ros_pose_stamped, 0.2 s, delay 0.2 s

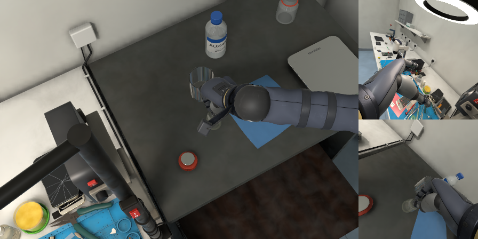R 462 -561 804, 3 -3 -100, 76 -64 4, 0, tips 15 38 125, 16 55 126, 6 43 74, -10 40 66, -21 39 59. L 542 -18 1132, 49 -70 -52, -85 -50 -13, 96, tips 15 12 123, 21 -106 124, 4 -106 125, -13 -107 122, -28 -104 102. Camera 360 -141 1641, 19 -40 -90, -95 -30 -7
right_pose: {position: {x: 0.4616, y: -0.5610, z: 0.8040}, orientation: {x: 0.906, y: 0.422, z: 0.009, w: 0.019}}
right_gripper: {position: 0.0000}
right_thumb: {thumb_x: 0.0152, thumb_y: 0.0384, thumb_z: 0.1249}
right_index: {index_x: 0.0161, index_y: 0.0547, index_z: 0.1263}
right_middle: {middle_x: 0.0060, middle_y: 0.0434, middle_z: 0.0744}
right_ring: {ring_x: -0.0101, ring_y: 0.0401, ring_z: 0.0664}
right_little: {little_x: -0.0210, little_y: 0.0388, little_z: 0.0593}
left_pose: {position: {x: 0.5417, y: -0.0180, z: 1.1321}, orientation: {x: 0.741, y: -0.459, z: 0.450, w: 0.194}}
left_gripper: {position: 0.0960}
left_thumb: {thumb_x: 0.0150, thumb_y: 0.0120, thumb_z: 0.1231}
left_index: {index_x: 0.0211, index_y: -0.1056, index_z: 0.1242}
left_middle: {middle_x: 0.0040, middle_y: -0.1062, middle_z: 0.1253}
left_ring: {ring_x: -0.0126, ring_y: -0.1069, ring_z: 0.1215}
left_little: {little_x: -0.0282, little_y: -0.1043, little_z: 0.1022}

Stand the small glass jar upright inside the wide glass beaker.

right_pose: {position: {x: 0.4616, y: -0.5610, z: 0.8069}, orientation: {x: 0.906, y: 0.422, z: 0.009, w: 0.019}}
right_thumb: {thumb_x: 0.0160, thumb_y: 0.0483, thumb_z: 0.1214}
right_index: {index_x: 0.0181, index_y: 0.0456, index_z: 0.1224}
right_middle: {middle_x: 0.0060, middle_y: 0.0434, middle_z: 0.0714}
right_ring: {ring_x: -0.0101, ring_y: 0.0401, ring_z: 0.0634}
right_little: {little_x: -0.0210, little_y: 0.0388, little_z: 0.0563}
left_pose: {position: {x: 0.5417, y: -0.0181, z: 1.1320}, orientation: {x: 0.741, y: -0.459, z: 0.450, w: 0.194}}
